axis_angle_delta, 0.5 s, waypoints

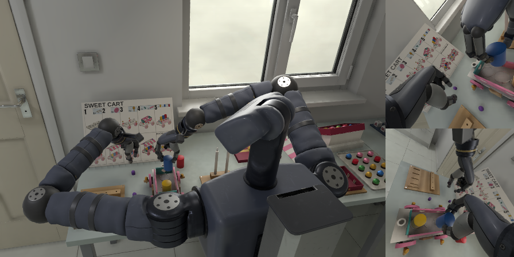R 467 134 184, 0 0 -100, 60 80 0, 30, tips 15 23 124, 24 68 125, 6 69 125, -10 43 56, -22 41 51. L 541 260 163, 1 0 -100, -82 57 -1, 11, tips 15 -28 124, 16 -66 125, 6 -43 74, -10 -41 66, -21 -39 60. Base. Camera -391 323 868, 81 -27 -53, -30 -95 2

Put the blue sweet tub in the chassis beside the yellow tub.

right position: -1.3 1.5 -1.3; rotation: 0.35 0.94 0.00 0.4; gripper: 1.4; thumb: 0.0 1.0 -0.2; index: -0.1 -0.6 -0.2; middle: 0.0 -0.5 -0.1; ring: 0.0 0.0 0.0; little: 0.1 0.0 0.0
left position: 0.0 0.0 0.0; gripper: 1.1; thumb: 0.0 0.0 0.0; index: 0.0 0.0 0.0; middle: 0.0 0.0 0.0; little: 0.0 0.0 0.0
base: 0.0 0.0 0.0
